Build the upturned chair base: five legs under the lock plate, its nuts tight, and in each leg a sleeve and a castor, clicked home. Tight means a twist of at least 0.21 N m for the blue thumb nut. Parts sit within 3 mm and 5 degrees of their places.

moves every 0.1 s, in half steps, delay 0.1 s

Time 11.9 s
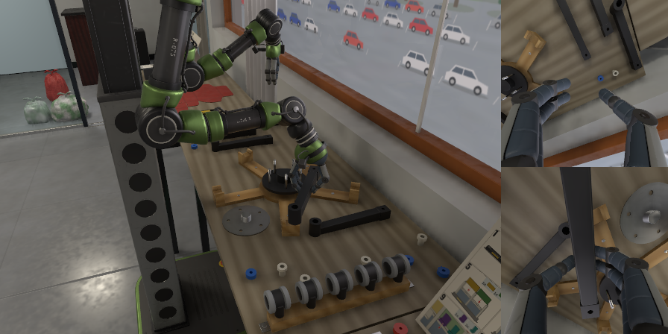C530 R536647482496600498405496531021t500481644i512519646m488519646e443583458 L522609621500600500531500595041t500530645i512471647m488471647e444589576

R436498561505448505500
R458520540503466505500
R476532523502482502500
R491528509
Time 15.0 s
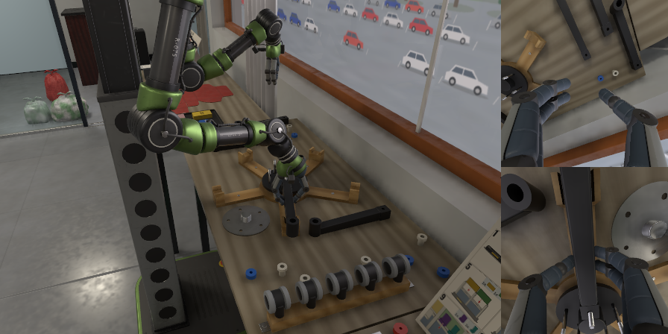C530 R526666493495600497400495501021t500481644i512519646m488519646e444582449 L522609621500600500531500595041t500530645i512471647m488471647e444589576

hold
Rt500524489i500477489m500477490
Rt500509497i500492497m500492497
Rt500499500i500501500m500501500
Rt500498500i500502500m500502500
Rt500497500i500503500m500503500
Rt500496500i500503500m500503500
Rt500493501i500506500m500506500
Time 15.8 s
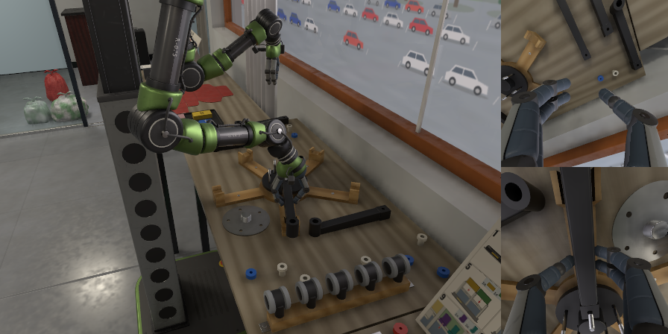C530 R526667493495600497400495501027t500478644i512522647m488522646e444582449 L522609621500600500531500595041t500530645i512471647m488471647e444589576

Rt500495501
hold
hold
R498496500
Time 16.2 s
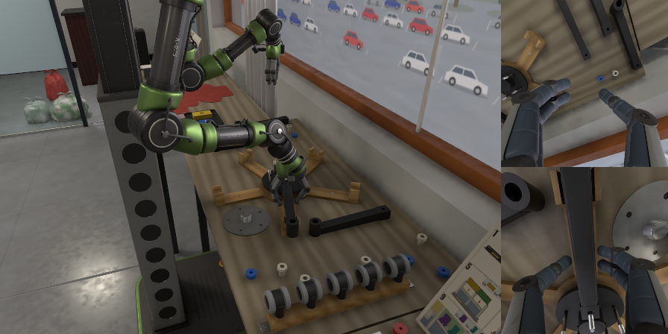C530 R526667493495600497400495501038t500472645i512527647m488527646e444582449 L522609621500600500531500595041t500530645i512471647m488471647e444589576

R498480500t500499500
R500460498
R507436497500506500500
R519422493500516498500
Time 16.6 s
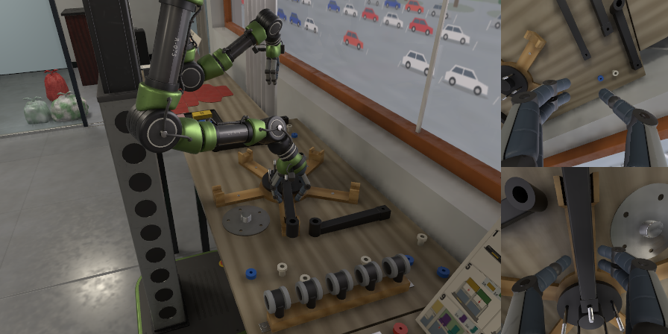C530 R526663493495600497400495501039t500471645i512528647m488528646e443581449 L522609621500600500531500595041t500530645i512471647m488471647e444589576

R544432486500534498500
R572454478498554498500
R603484471499578496500
R627506464497594495500
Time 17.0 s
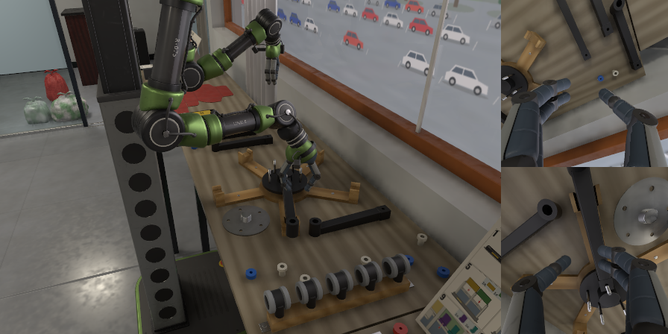C530 R535652490496600498403496524040t500471645i512528647m488528646e444583452 L522609621500600500531500595041t500530645i512471647m488471647e444589576

R639524460497602493500
R641534460497604493500
R631536461499598494500
R614532464499588496500
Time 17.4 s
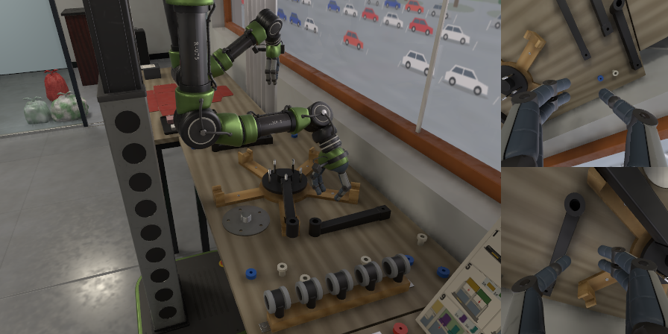C530 R559657484498600500434499575040t500471645i512528647m488528646e465588465 L522609621500600500531500595041t500530645i512471647m488471647e444589576

R587524472499568496500
R561518481498548498500
R532510491498526498500
hold
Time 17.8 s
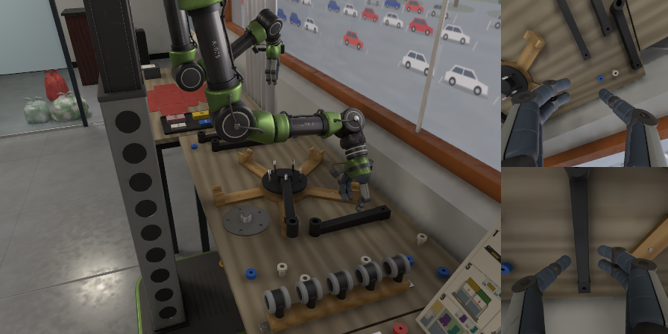C530 R574661480500600500467500595040t500471645i512528647m488528646e485588472 L522609621500600500531500595041t500530645i512471647m488471647e444589576

hold
R498498500
hold
hold
R498516498
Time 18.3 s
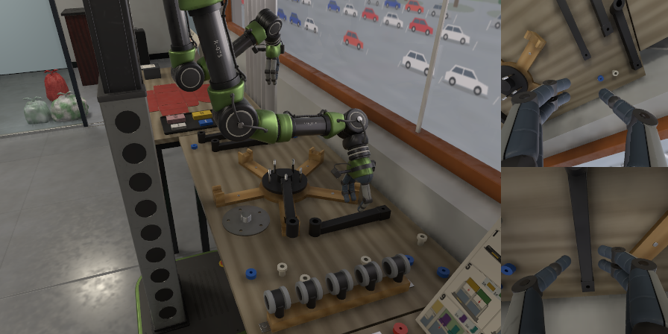C530 R575661479500600500470500595040t500471645i512528647m488528646e488587473 L522609621500600500531500595041t500530645i512471647m488471647e443589575

R498534498
R498556498
R498566498
R498562498
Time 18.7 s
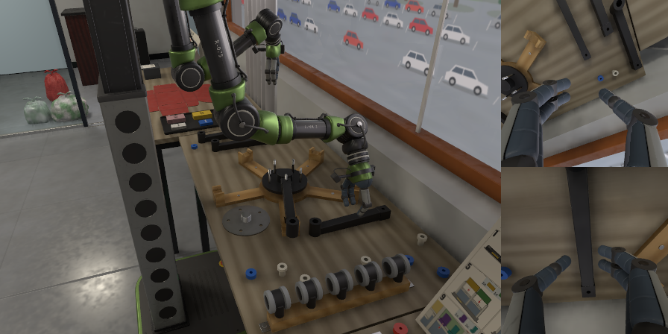C530 R575666479500600500470500595040t500471645i512528647m488528646e489587473 L522609621500600500531500595041t500530645i512471647m488471647e444589576

R498550500
R498530500
hold
R498502500
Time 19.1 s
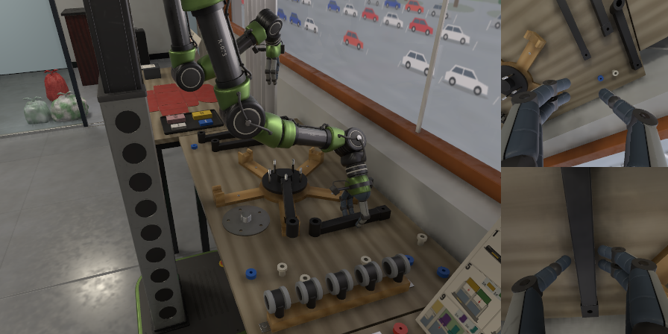C530 R575676479500600500470500595040t500471645i512528647m488528646e493587474 L522609621500600500531500595041t500530645i512471647m488471647e444589576

hold
hold
Rt500504500i500495500m500495500
hold
Ri500495500
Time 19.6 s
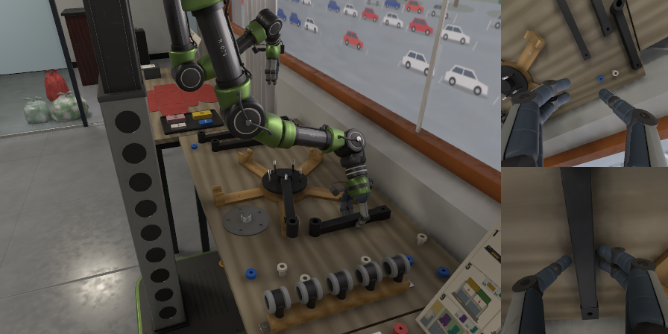C530 R575676479500600500470500595036t500473645i512526647m488526646e493587474 L522609621500600500531500595041t500530645i512471647m488471647e444589576

Rt500504500i500495500m500495500
Ri500495500m500495500
Rt500504501i500495500
Rt500504501i500495500m500495500
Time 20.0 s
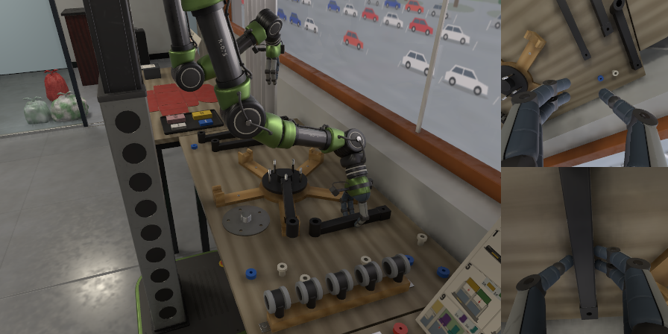C530 R575676479500600500470500595027t500477645i512521647m488521647e493587474 L522609621500600500531500595041t500530645i512471647m488471647e444589576

Rt500506498i500495498m500495498
Rt500519491i500484494m500485494
Rt500531483i500474488m500475489
R498492500t500534481i500472487m500473488
R498482500i500471486m500472487
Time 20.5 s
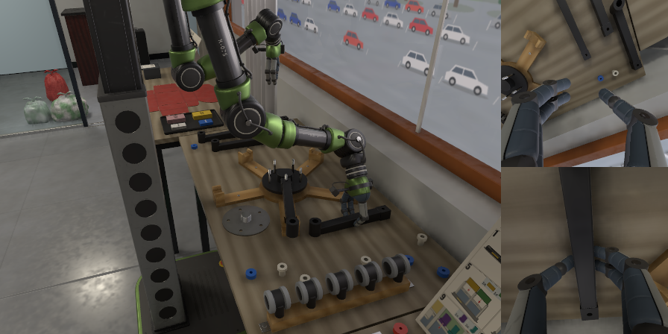C530 R575677479500600500470500595022t500480644i512519646m488519646e493587474 L522609621500600500531500595041t500530645i512471647m488471647e444589576

R498466500
R500448500
R498442500
R498448500
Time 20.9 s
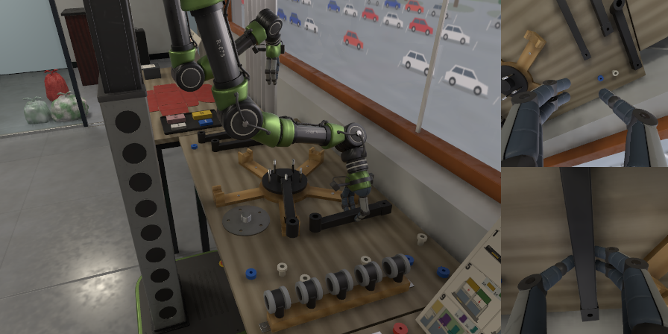C530 R575671479501600500470500595021t500481644i512519646m488519646e491587474 L522609621500600500531500595041t500530645i512471647m488471647e444589576

R498464500
hold
hold
R498496500
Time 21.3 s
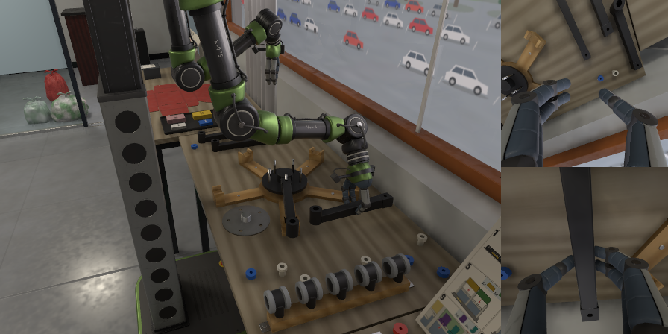C530 R575665479500600500470500595021t500481644i512519646m488519646e489587473 L522609621500600500531500595041t500530645i512471647m488471647e444589576

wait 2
R497486510506512501500
R496476524514526500500
R496460538522542499500
R493452549528552500500
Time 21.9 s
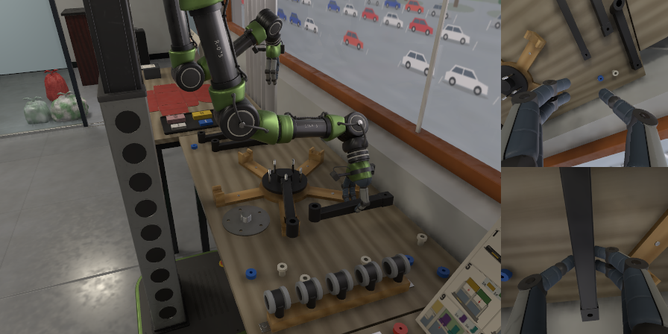C530 R574663481500600503476497597021t500481644i512519646m488519646e489587473 L522609621500600500531500595041t500530645i512471647m488471647e444589576

R492446555532560503500
R491448561536562505500
R491452563536562505500
R488458569535560507500
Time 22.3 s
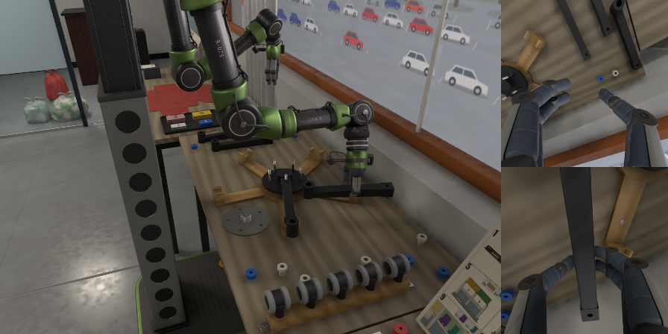C530 R573655490504598520509479597021t500481644i512519646m488519646e490587473 L522609621500600500531500595041t500530645i512471647m488471647e444589576

R485468575535560507500
R482476580535562507500
R479486588531564507500
R476494594527566510500
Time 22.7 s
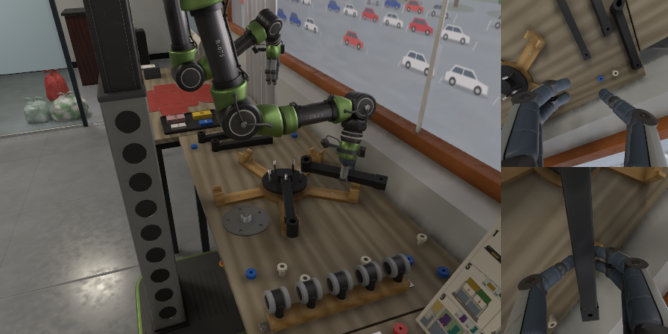C530 R571649503511592538543461581021t500481644i512519646m488519646e489587473 L522609621500600500531500595041t500530645i512471647m488471647e444589576

R472500597520566513500
R469504599514566516500
R467506598507566521500
R468504596502566525500
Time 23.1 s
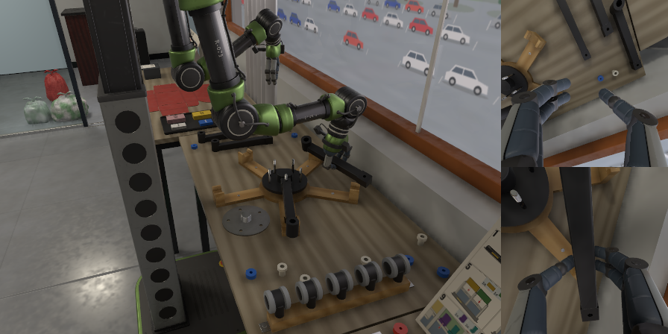C530 R567649520522588542573456552021t500481644i512519646m488519646e488587474 L522609621500600500531500595041t500530645i512471647m488471647e444589576

R466498592498566528500t500531483i500470485m500471486
R469492588496564530500
R470486580491564531500
R473482577489562531500
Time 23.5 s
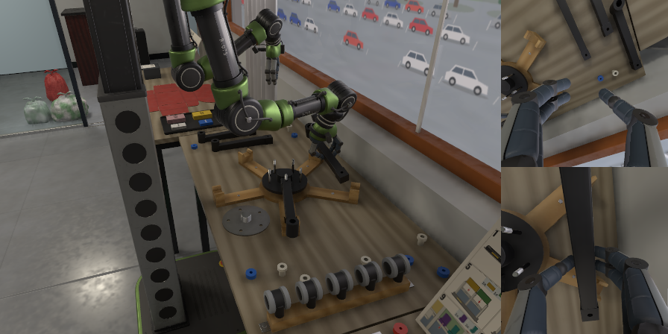C530 R562649536523592532593470519021t500481644i512519646m488519646e491587479 L522609621500600500531500595041t500530645i512471647m488471647e444589576

R471480573487562530500
R472480569486562528500
R470482566484564528500
R470484564482564526500
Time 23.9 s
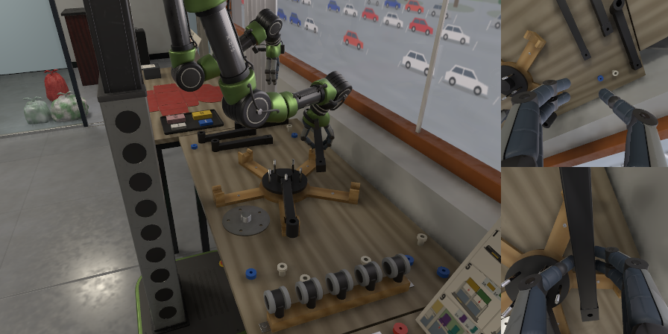C530 R557647549516597517598487484021t500481644i512519646m488519646e496584486 L522609621500600500531500595041t500530645i512471647m488471647e444589575

R469494562483562522500
R471504556483558518500
R478518539488542512500
R487528520493524507500
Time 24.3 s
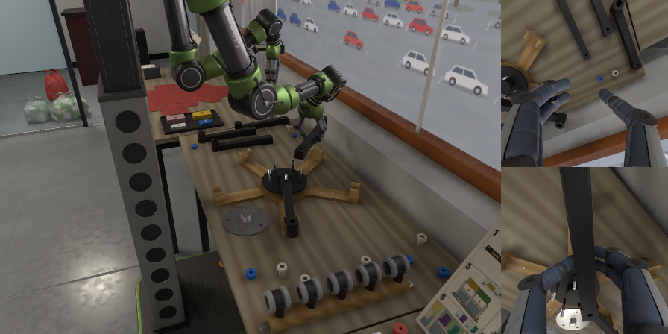C530 R552646560506600502586496450021t500481644i512519646m488519646e500582492 L522609621500600500531500595041t500530645i512471647m488471647e443589575

R493524505498510502500
hold
hold
hold
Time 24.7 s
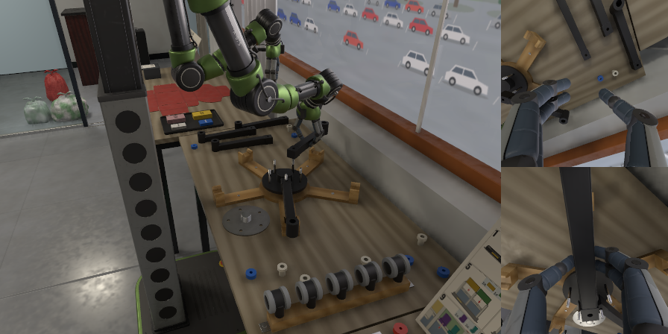C530 R550650563503600498580496441021t500481644i512519646m488519646e500581495 L522609621500600500531500595041t500530645i512471647m488471647e443589576

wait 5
R500496498
R500496498502500498500
hold
hold
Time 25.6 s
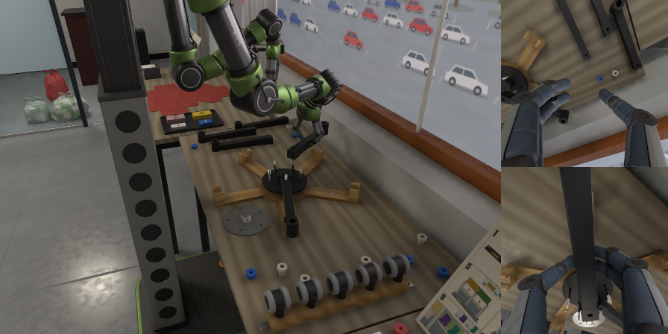C530 R551650563504600498581496441021t500481644i512519646m488519646e500581494 L522609621500600500531500595041t500530645i512471647m488471647e443589576

R498498500500500498500
hold
hold
R500496498
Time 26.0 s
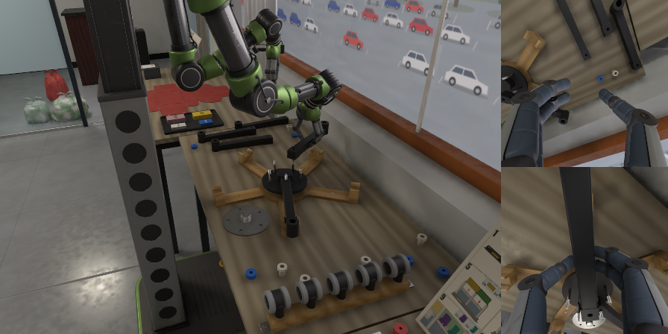C530 R551650563504600499581496441021t500481644i512519646m488519646e500581494 L522609621500600500531500595041t500530645i512471647m488471647e443589576

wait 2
R498500500
R498504500
R496510499t500531484
R498516498
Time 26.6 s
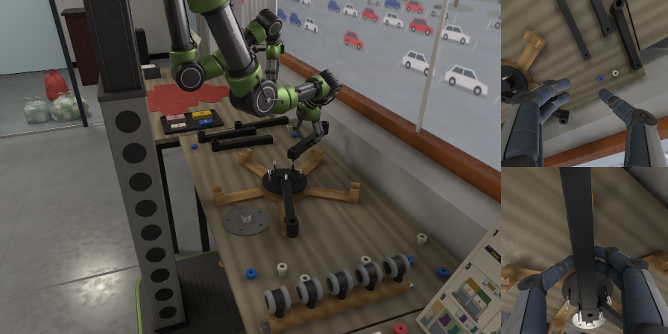C530 R551651563504600499580496441021t500481644i512519646m488519646e500581494 L522609621500600500531500595041t500530645i512471647m488471647e443589576

R498520498
R498520498
R498512498
hold
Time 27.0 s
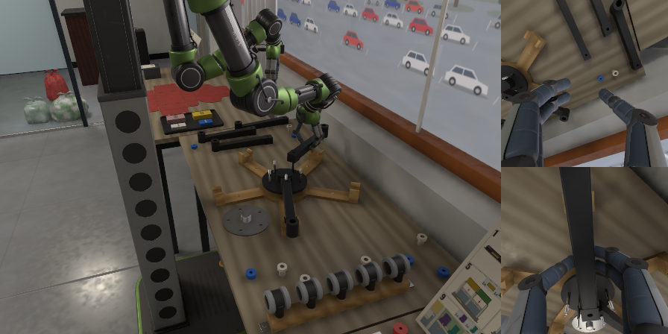C530 R551654563505600499581496441021t500481644i512519646m488519646e500581495 L522609621500600500531500595041t500530645i512471647m488471647e443589576

hold
hold
R498500500
R498506500
R500518500
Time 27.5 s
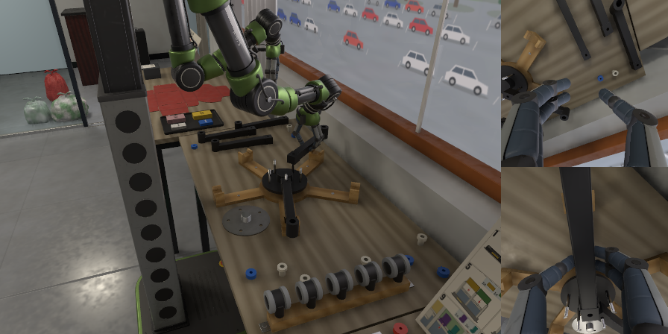C530 R551655563505600499580496441021t500481644i512519646m488519646e501581495 L522609621500600500531500595041t500530645i512471647m488471647e443589575

R498528498
R498536498
R498538498
R500538498
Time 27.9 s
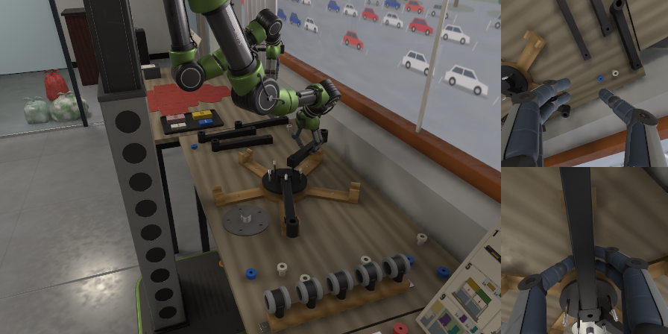C530 R551660563504600499581496441021t500481644i512519646m488519646e502580496 L522609621500600500531500595041t500530645i512471647m488471647e443589575

R498536498
R498524498
hold
hold
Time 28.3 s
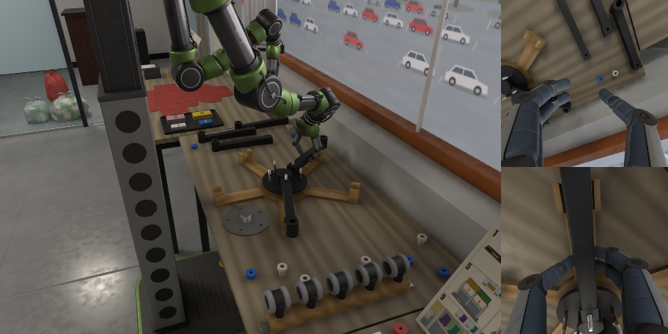C530 R551666563504600499580496441021t500480644i512519646m488519646e503579497 L522609621500600500531500595041t500530645i512471647m488471647e443589575

hold
R498498500t500524490i500476490m500477491
Rt500508497i500492497m500492497 Lt500496499i500503499m500503499
Rt500499500i500501500m500501500 Lt500499500i500501500m500501500
Rt500498500i500502500m500502500 Lt500495499i500504499m500504499
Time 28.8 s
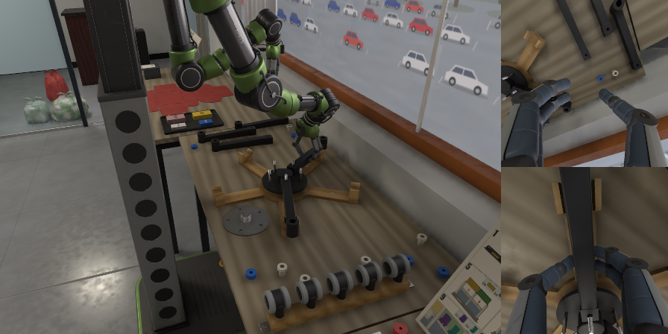C530 R551667563505600499581496441023t500479644i512519647m488519646e504579497 L522609621500600500531500595039t500528645i512473646m488473646e443589575

R498500498t500498500i500503500m500503500 Lt500501501i500499501m500499501
Rt500497500i500504500m500504500 Lt500501501i500499501m500499501
Rt500493501i500507500m500507500
Rt500494501
Rt500497501
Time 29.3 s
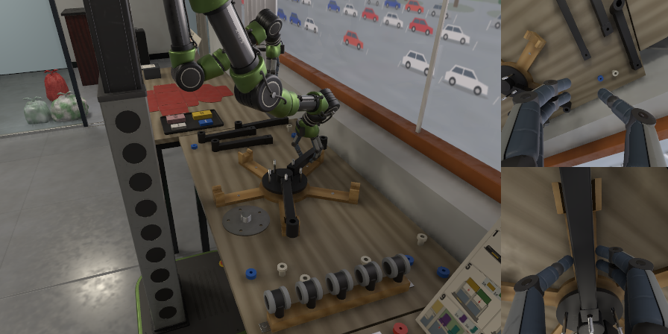C530 R551667563505600499581496441035t500473645i512526647m488525646e503579497 L522609621500600500531500595039t500529646i512472647m488472647e443589576

Rt500499500i500501500
R500494498 L498500500
R500480498 L497512510500496500500
R499460496500502500500 L494528525500490500500
R500434486500506500500 L489554547500480500500
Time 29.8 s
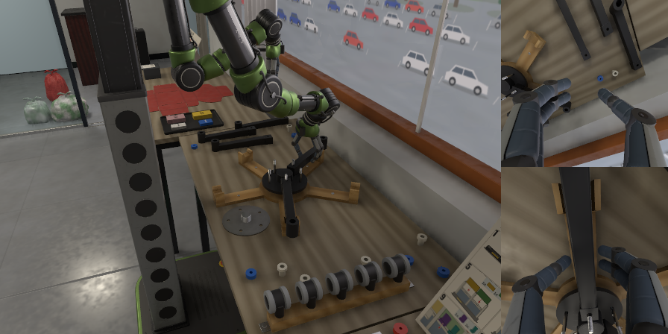C530 R551666563505600499581496441040t500471645i512528647m488528646e503579497 L522609622500600500530500595039t500529646i512472647m488472647e443589576

R502416470500512500500 L486576569500472500500
R511410439502524498500 L484594583500468500500
R515414409502534498500 L482602592502464500500
R519418386504544499500 L482606596502462498500
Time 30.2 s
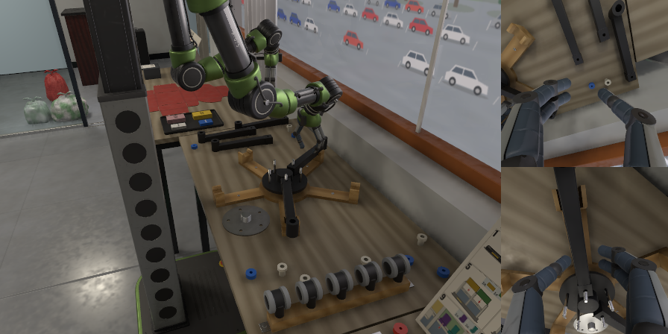C530 R552653558505600499576496436040t500471645i512528647m488528646e498583491 L520621632500600499516501599039t500529646i512472647m488472647e444589576

R521422374505548497500 L481608598502462498500
R522426368505550497500 L481608598502462500500
R522428366505552497500 L482608596502462500500
R522430366504552499500 L482604594502462500500
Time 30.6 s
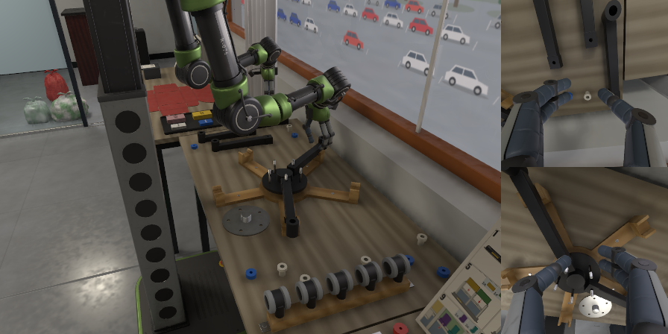C530 R556639538507600501556497417040t500471645i512528647m488528646e488587478 L517640649500600499494501600039t500529646i512472647m488472647e449588581

R522430366504552499500 L485596587502466498500
R524432366505552497500 L488576571502472498500
R524432364505552497500 L490554551502480500500
R524432362505554497500 L494528527502488500500
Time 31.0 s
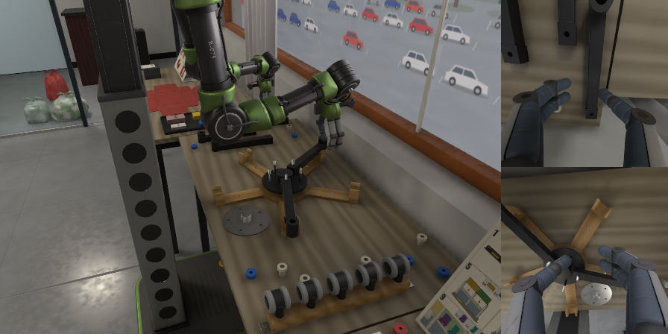C530 R560627515508600502528500404040t500471645i512528647m488528646e480588471 L515658664500600499473501596039t500529646i512472647m488472647e457586590

R522434364506552499500
R521436370506550499500 L498500502
R520442380504546499500
R516454403504538499500
